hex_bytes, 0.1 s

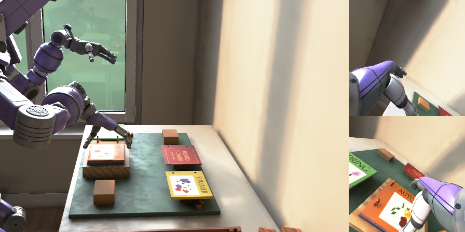R -209 542 1284, 3 100 0, 99 -3 15, 96, tips 15 -27 114, 21 120 115, 4 121 116, -13 121 112. L -300 315 1740, 62 45 -65, -72 0 -69, 96, tips 15 12 123, 21 -106 124, 4 -106 125, -13 -107 122. Base. Camera 625, 1 31 95, 100 -5 0

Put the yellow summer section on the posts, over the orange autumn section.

78187E752800800800000800800800800800800800800800800800800800800800800800800000800800800800800800800800800800800800800800800
